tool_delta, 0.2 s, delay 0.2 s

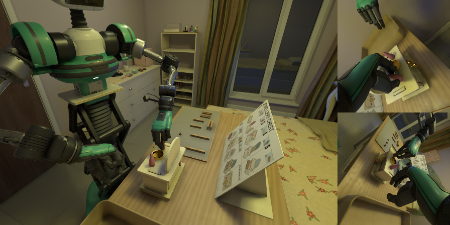R -172 393 349, 38 91 -15, 53 -9 84, 24, tips 15 27 125, 23 66 125, 6 66 125, -10 41 66, -21 39 59. L -33 431 548, 14 99 -6, 38 0 92, 11, tips 15 -32 124, 24 -57 126, 7 -58 125, -10 -43 56, -22 -42 51. Base. Camera 575, 0 46 89, 100 1 0

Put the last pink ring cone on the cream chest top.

R500500500500500500501t500500500m500500500r500500500l500500500 L502501512500500500489t503481494i497510496m499508496r499500500l501501501 B500500500
